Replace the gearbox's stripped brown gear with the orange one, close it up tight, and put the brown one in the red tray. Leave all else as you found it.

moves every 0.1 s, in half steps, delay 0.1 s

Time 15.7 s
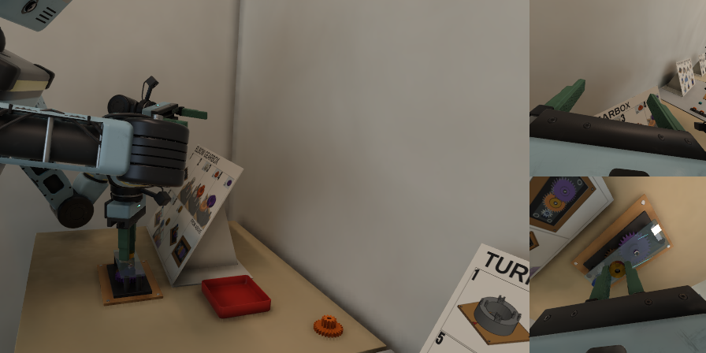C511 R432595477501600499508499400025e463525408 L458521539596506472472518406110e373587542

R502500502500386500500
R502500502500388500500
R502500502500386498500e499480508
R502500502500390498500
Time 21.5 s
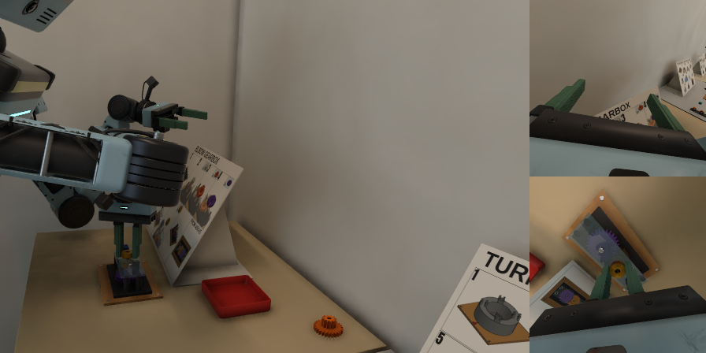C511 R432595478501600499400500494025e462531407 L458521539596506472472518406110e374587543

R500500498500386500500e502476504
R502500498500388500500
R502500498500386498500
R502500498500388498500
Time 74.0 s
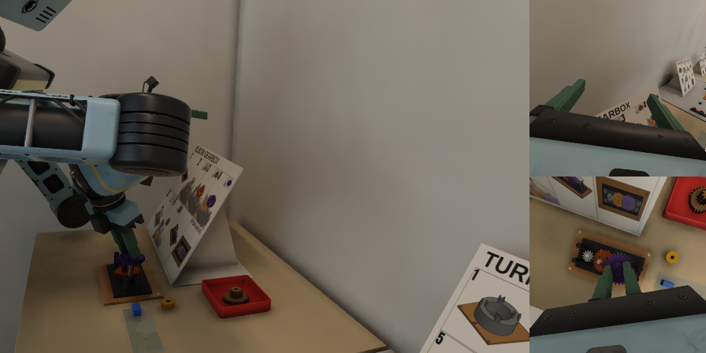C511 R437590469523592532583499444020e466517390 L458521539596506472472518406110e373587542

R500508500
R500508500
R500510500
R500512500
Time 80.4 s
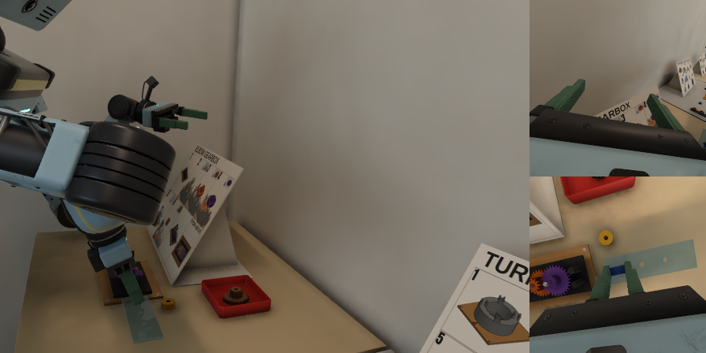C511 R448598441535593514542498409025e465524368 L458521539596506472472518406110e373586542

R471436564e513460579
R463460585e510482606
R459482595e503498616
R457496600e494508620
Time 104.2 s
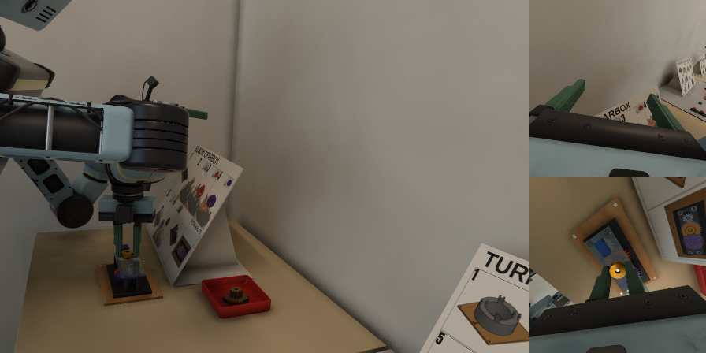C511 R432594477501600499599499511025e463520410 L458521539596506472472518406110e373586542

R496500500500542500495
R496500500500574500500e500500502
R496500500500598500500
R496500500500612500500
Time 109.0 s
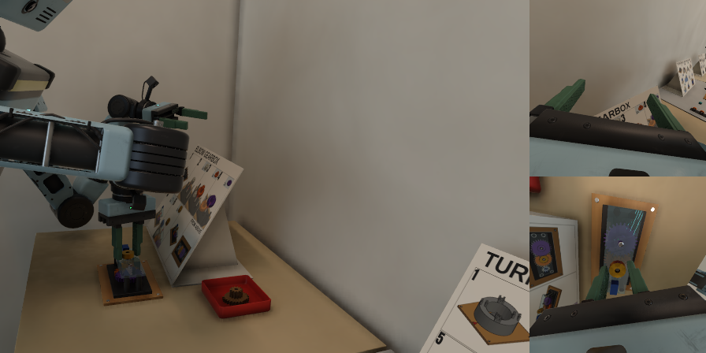C511 R432595478501600499439499421033e463527408 L458521539596506472472518406110e373587542

R500500500500386500500
R500500500498388500500
R500498500500388500500
R500500500500386502500
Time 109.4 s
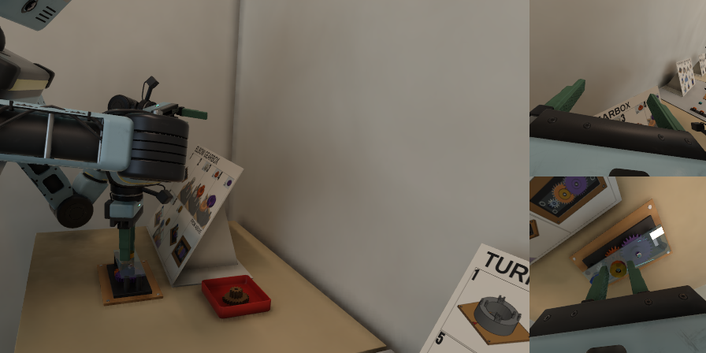C511 R432595478501600499520499402033e463523409 L458521539596506472472518406110e373586542

R500500498498388500500
R500500500500386500500
R500500500500386500500e500484504
R500500500500390500500
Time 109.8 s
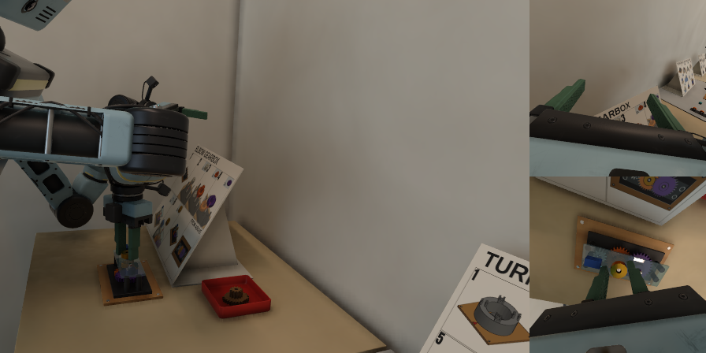C511 R432595477501600499587499450033e463521409 L458521539596506472472518406110e373586542

R500500500500410500500
R500500500500434500488
R500500500500462500500
hold
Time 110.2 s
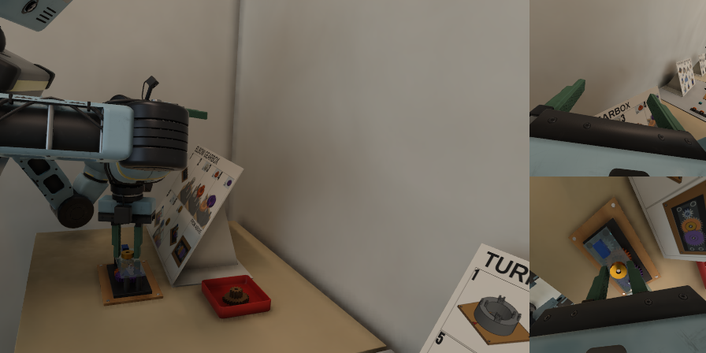C511 R432595477501600499600499508027e463519410 L458521539596506472472518406110e373587542

R496500500500514500500
R496500500500540500500
R496500500500574500495
R496500500500600500500
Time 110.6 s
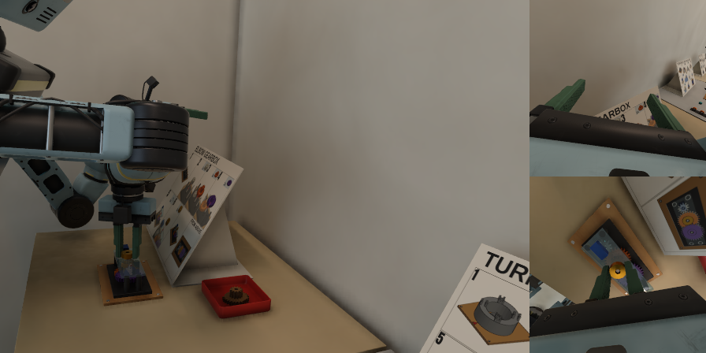C511 R432595477501600499600499491025e463520410 L459521539596506472472518406110e373587542

R496500500500612500500e500508498
R496500500500616500500
R496500500500616500500
R496500500500618500500
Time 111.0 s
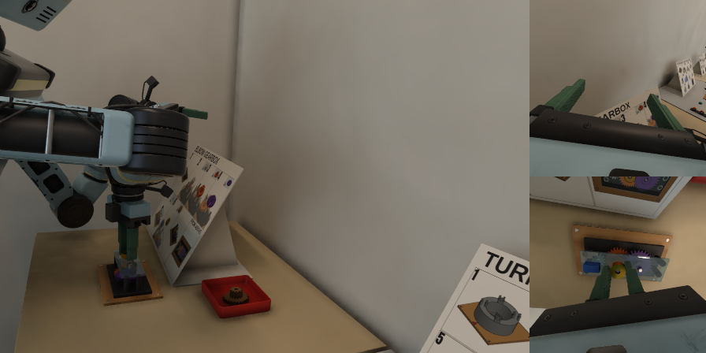C511 R432595477501600499561498421025e463521409 L458521539596506472472518406110e373586542

R496500500500616500500e500508498
R496500500502616500500
R496500500502616500500
R496500502502616500500
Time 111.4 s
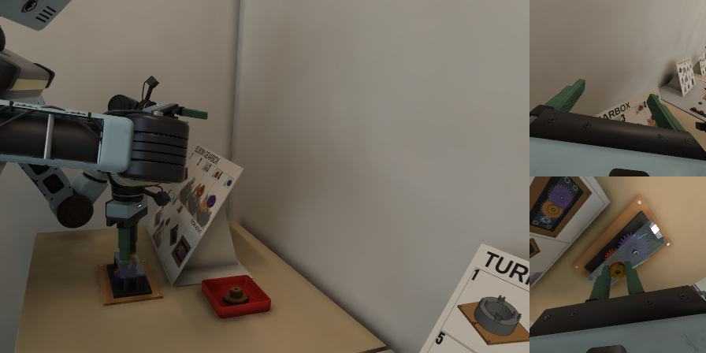C511 R432595477501600498481499402025e463524409 L458521539596506472472518406110e373586542

R496500502502616500500
R496500502502614500500
R496500502502616500500e500512498
R496500502502614500500
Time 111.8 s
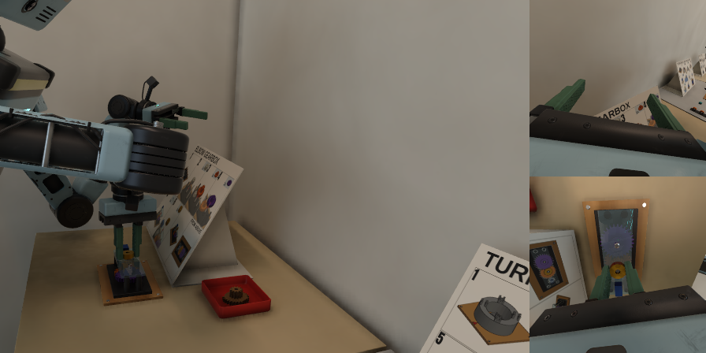C511 R432595477501600498414500449025e462527408 L458521539596506472472518406110e373586542

R498500502502616500500
R498500502502616500500
R498500502502616498500
R498500502502616498500
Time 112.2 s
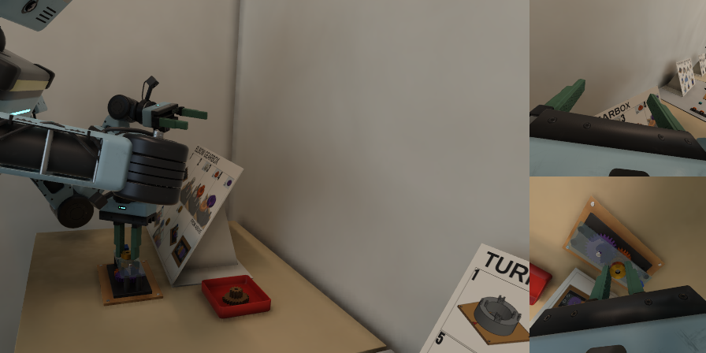C511 R432595477501600498409501541025e462532407 L458521539596506472472518406110e373587542

R498500502500616500500
R498500502500616500500
R500500502500616500500e496516498
R500500502500616500500
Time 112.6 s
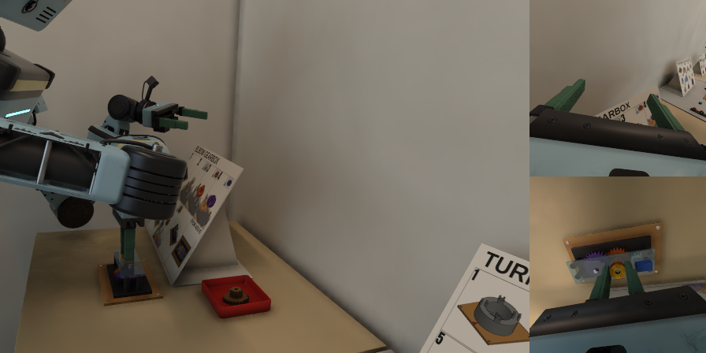C511 R432595477500600499461501592025e461535407 L458521539596506472472518406110e373587542

R500500502500616498500
R500500500500612498500
R500500500500592500500
R500500500500568500500
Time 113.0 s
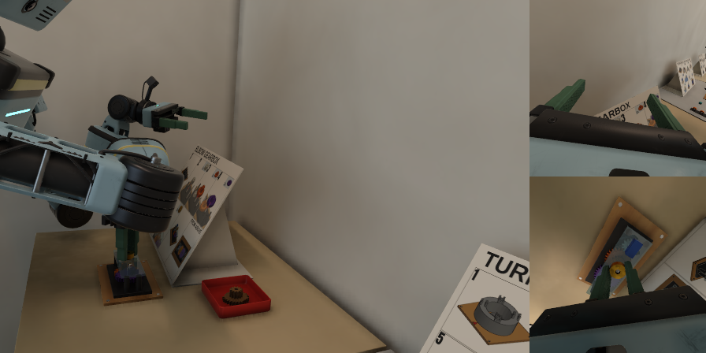C511 R432595477500600499547501588025e460541406 L458521539596506472472518406110e373586542

R500500500500538500500
hold
hold
R500500500500484500510
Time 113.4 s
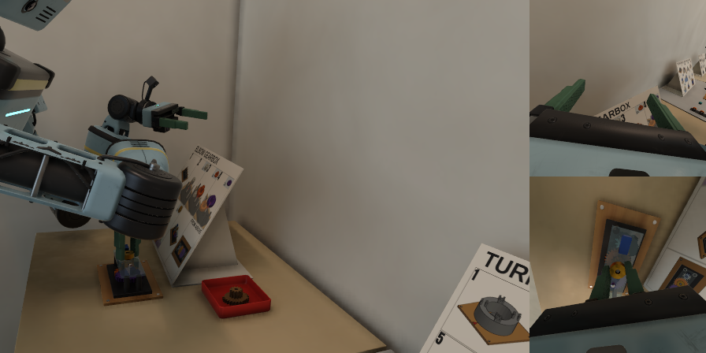C511 R432595477500600499562501579025e460542406 L458521539596506472472518406110e373586542

R500500500500464500508
R500500500500430500500
R500500500500400500500
R500500500500388500500e508470503
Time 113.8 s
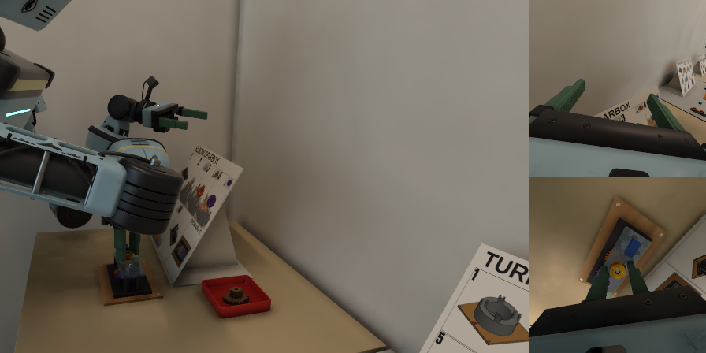C511 R432595477501600498527501596033e460540406 L458521539596506472472518406110e373586542

R500500500500386500500
R500498500500384500500
R498498500500384502500
R498500500500386502500
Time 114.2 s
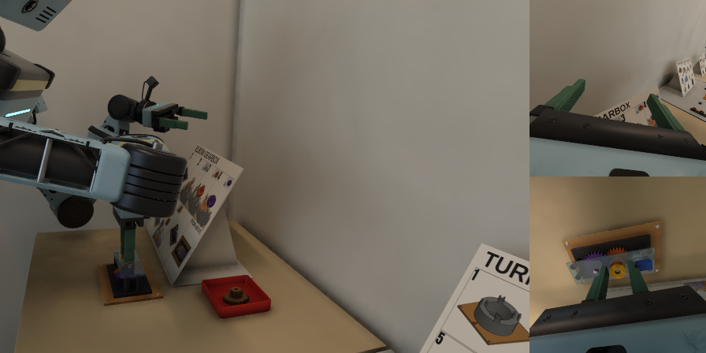C511 R432595477501600499444502583033e461535407 L458521539596506472472518406110e373587542

R500500500500386500500
R500500500500384500500
R500500500500384500500e502476504
R500500500500384500500
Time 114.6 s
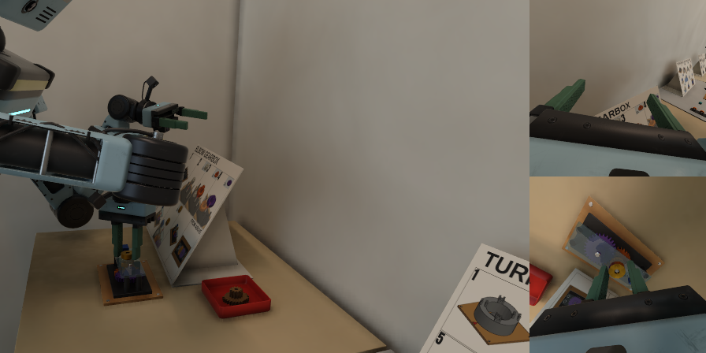C511 R432595477501600499400501501033e462529408 L458521539596506472472518406110e373586542

R500500500500384500500
R500500500500384502500
R500500500498384500500
R500500502500386500500
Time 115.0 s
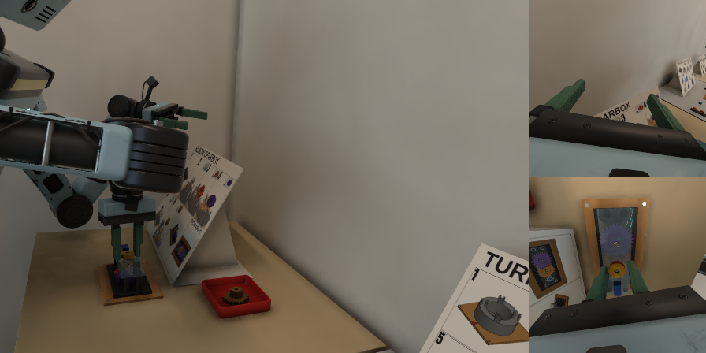C511 R432595477501600499427500432033e463527408 L458521539596506472472518406110e373586542

R500500500500386502500
R500500498500384500500
R500500500500384500500
R500500502500384500500e501482506
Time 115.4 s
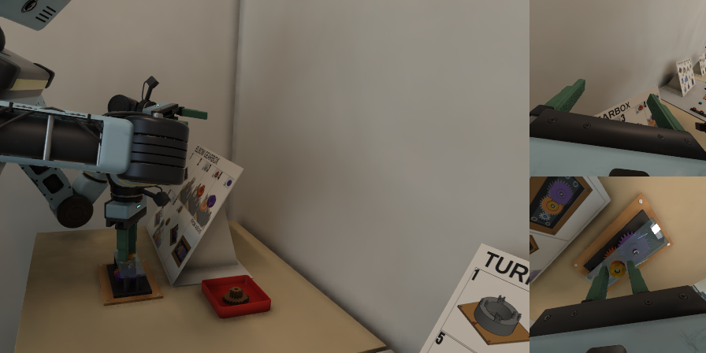C511 R432595477501600499504499400033e463524409 L458521539596506472472518406110e373586542

R500500500500388500500
R500500500498410500500
R500498500498434500484
R500500500500462500500
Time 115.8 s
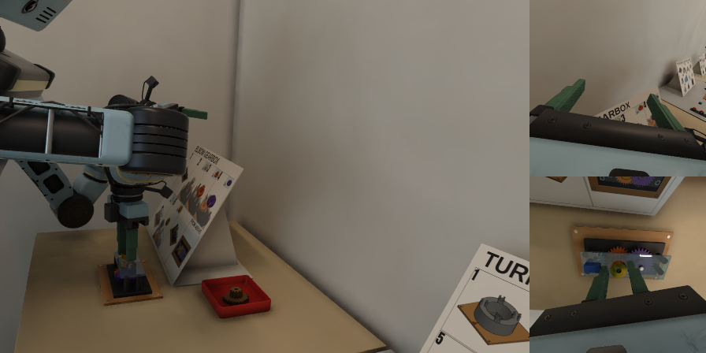C511 R432595477501600499570498429033e463521410 L458521539596506472472518406110e373587542

R498500502502482502500
hold
hold
R498500502500520500500
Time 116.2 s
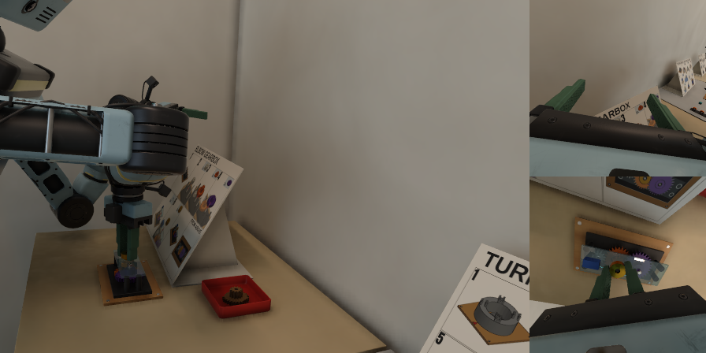C511 R432595477501600498579498439025e463521409 L458521539596506472472518406110e373587542

R498500502500544500490
R498500502500574500500
R498500502502596500500
R498500502502608500500
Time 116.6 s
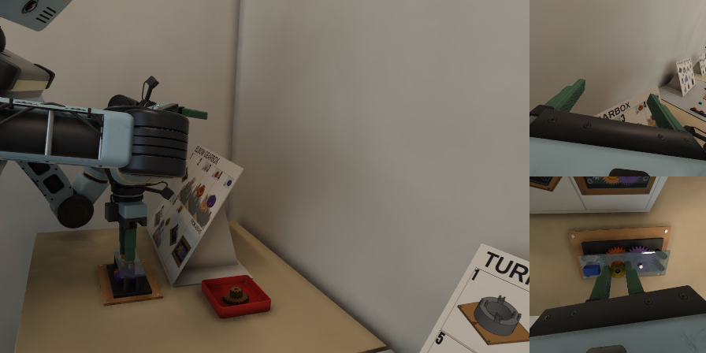C511 R432595477501600499541498409025e463523409 L458521539596506472472518406110e373587542

R498500502500608500500e500506498
R498500502500610500500
R498500502500610500500
R498500500500610498500
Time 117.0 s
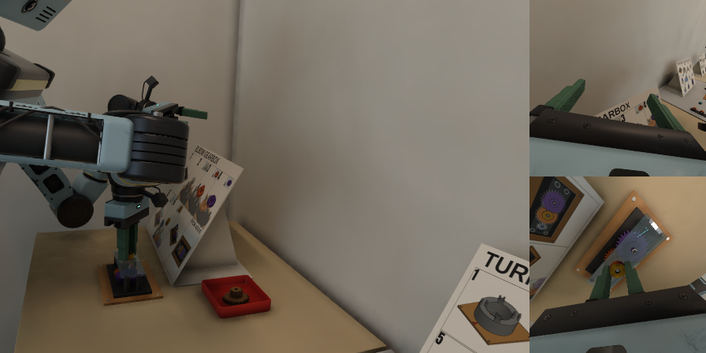C511 R432595477500600499472499404025e463524409 L458521539596506472472518406110e373586542

R498500500500608498500
R498500500500608500500
R498500500502604500500
R498500500500590500500
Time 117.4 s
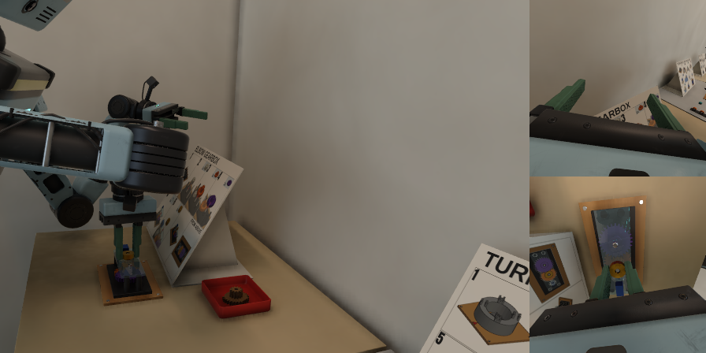C511 R432595477501600498411500454025e462527408 L458521539596506472472518406110e373586542

R498500500500576500500
R498500500500568500500
R498500500500566500500
R498500500500566498500e500504500
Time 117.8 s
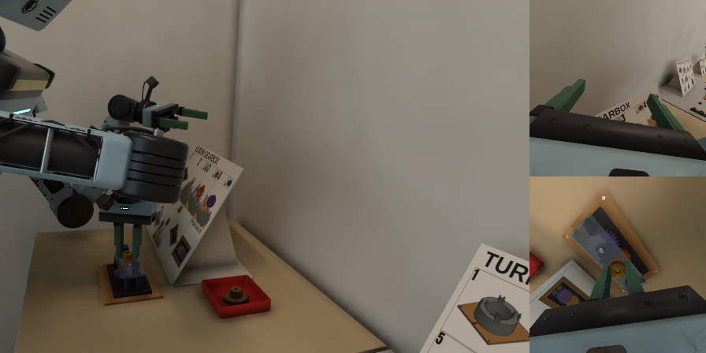C511 R432595477500600499400500508025e462530407 L458521539596506472472518406110e373586542

R498500500500566498500
R498500500500564500500
R498500500500564500500
R498500500500566498500
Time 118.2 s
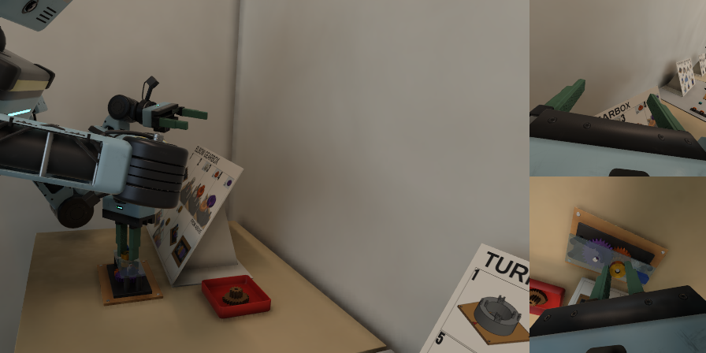C511 R432595477500600499416501554025e462532407 L458521539596506472472518406110e373587542

R498500500500564498500
R500500500500486500500
hold
hold
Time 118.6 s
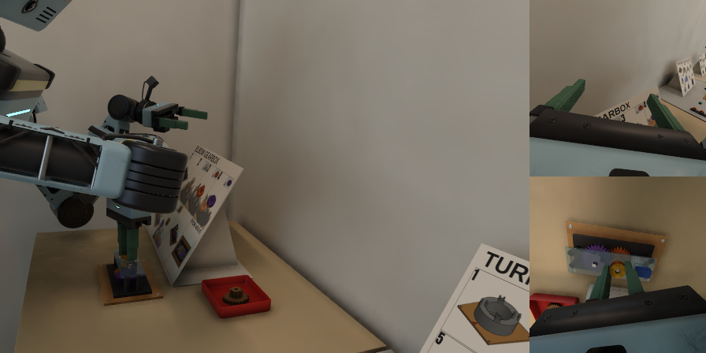C511 R432595477501600499423501564025e462533407 L458521539596506472472518406110e373587542

hold
hold
R500500500500514500500
R500500500500528500500
R500500500500524500500
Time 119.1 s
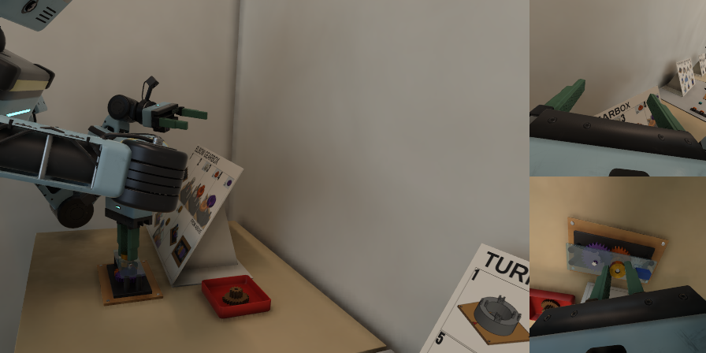C511 R432595477501600499425501566025e462533407 L458521539596506472472518406110e373587542

hold
hold
R500500500500504500511
hold
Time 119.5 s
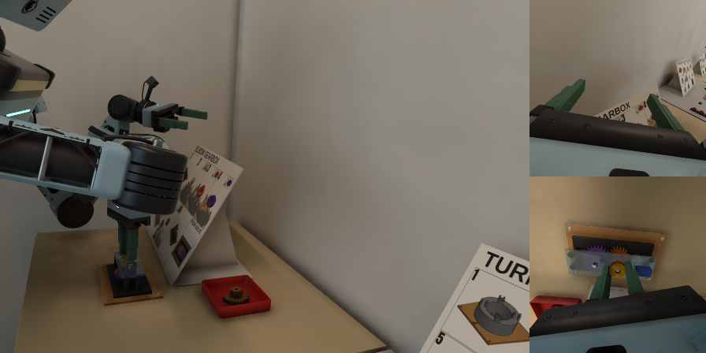C511 R432595477501600499431501572025e462534407 L458521539596506472472518406110e373587542

hold
hold
R500498500
R500484500
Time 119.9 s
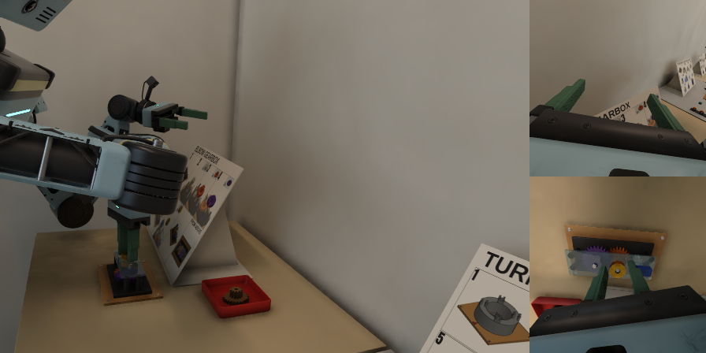C511 R432595477501600499432501573036e462534407 L458521539596506472472518406110e373587542

R500466500500498500540
R498444496500494498540
R497430492500486496540
R494430483501466490540
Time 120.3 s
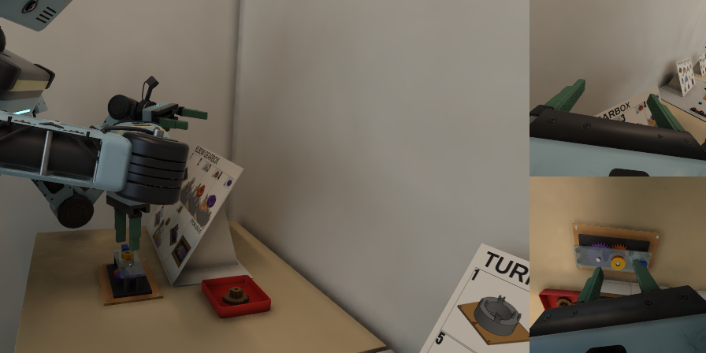C511 R432586477502600499430502571060e462530407 L458521539596506472472518406110e373587542

R489438471502444484533
R486450465504432479500
R486462465505426477500e507454475
R484470466508424479500
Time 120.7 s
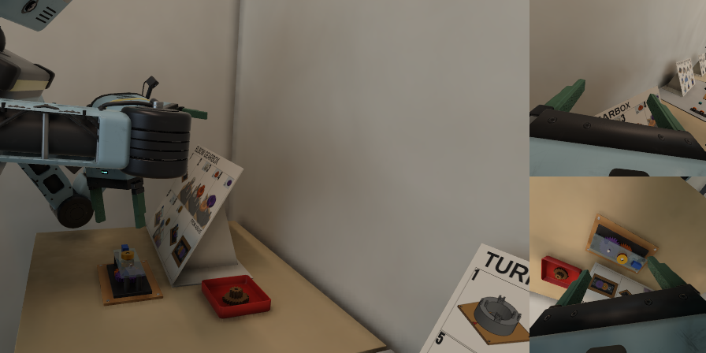C511 R430573471514599505407511536100e464520404 L458521539596506472472518406110e373587542

R482470466512426481500
R482472468514430482500
R483472472515434486500
R486480480511450491500
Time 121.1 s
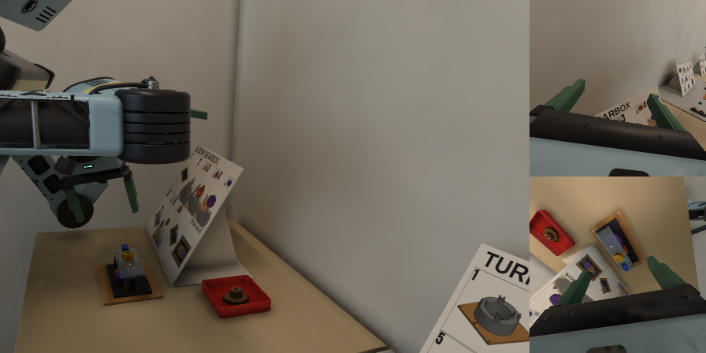C511 R426567464520595523404524484100e466513394 L458521539596506472472518406110e373587542

R490486487509468495500
R495494494504484498500
hold
R500500500500500500500
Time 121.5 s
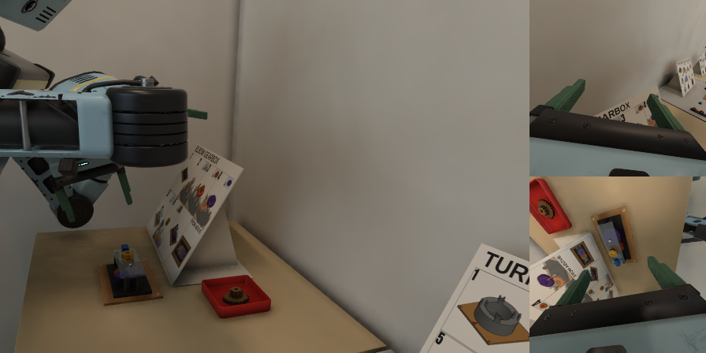C511 R424564461517593532411529465100e467513386 L458521539596506472472518406110e373587542

hold
hold
hold
hold
hold
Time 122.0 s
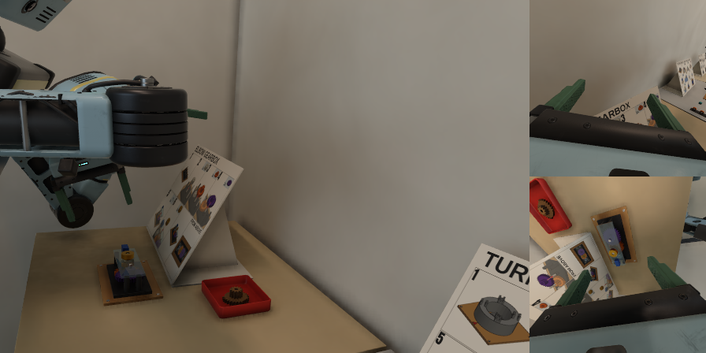C511 R424564461517593533411529466100e467513386 L458521539596506472472518406110e373587542

hold
hold
hold
hold
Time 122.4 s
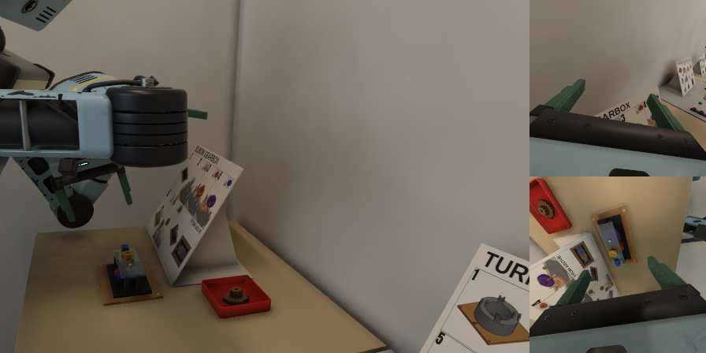C511 R424564461517593532411529466100e467513386 L458521539596506472472518406110e373587542

done
